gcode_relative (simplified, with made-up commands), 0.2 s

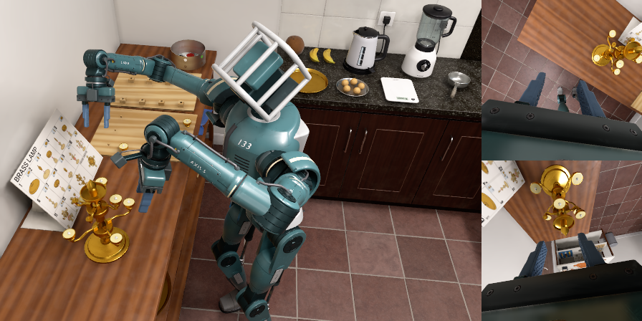R 490 -290 461, 25 48 -84, -88 47 1, 54. L 468 192 578, 30 -6 -95, -21 -98 0, 55. Base. Camera 608 947 1407, -35 -64 -68, -90 44 4

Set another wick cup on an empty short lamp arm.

T1 G91 G1 X-10.7 Y-25.3 Z-29.2 A-2.1 B1.1 C5.9 S54.3
